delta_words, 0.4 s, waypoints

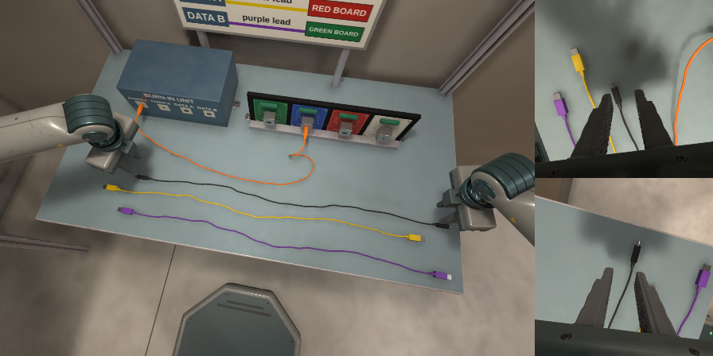R 436 685 143, 20 98 -1, -5 0 -100, 31. L -380 682 285, -20 98 7, 33 0 95, 31. Base. Camera 769, -2 94 33, 100 2 0

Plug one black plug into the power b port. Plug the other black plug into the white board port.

R right 31 down 11 near 20 cw 7 L right 2 down 13 near 17 ccw 8 B500500500
